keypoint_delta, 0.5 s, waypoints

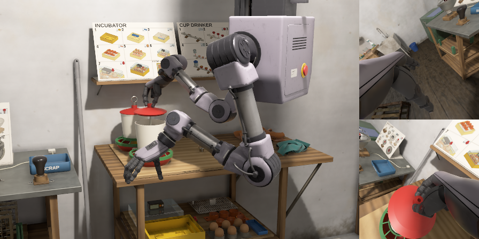R -132 359 1987, -16 98 -13, -76 -4 65, 19, tips 15 30 124, 22 63 125, 5 65 125, -12 42 56, -28 39 51. L -121 515 1461, -11 99 6, 95 8 30, 96, tips 15 12 123, 26 -105 124, 5 -106 125, -16 -106 122, -40 -102 103. Base. Camera 641, 0 21 98, 100 0 0

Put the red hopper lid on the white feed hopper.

R500540500489499510511501490t502522493i499489497m500489496r500500500l500500500 L500500500 B500500500
